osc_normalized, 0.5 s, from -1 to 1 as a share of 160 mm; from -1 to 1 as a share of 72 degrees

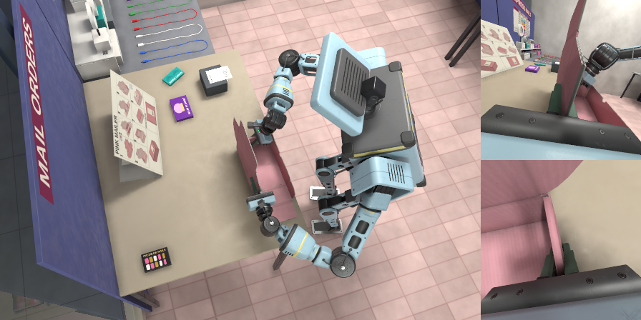R 520 -61 25, 45 9 -89, 33 -94 7, 12. L 515 172 138, 32 -95 1, -95 -32 -3, 3. Base. Camera 600 803 1682, -2 -42 -91, -100 -2 3

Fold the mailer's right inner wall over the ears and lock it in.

[0.000, 0.002, -0.033, 0.003, -0.002, -0.004, 0.80, 0.000, 0.000, 0.000, 0.000, 0.000, 0.000, 1.00, 0.000, 0.000, 0.000]
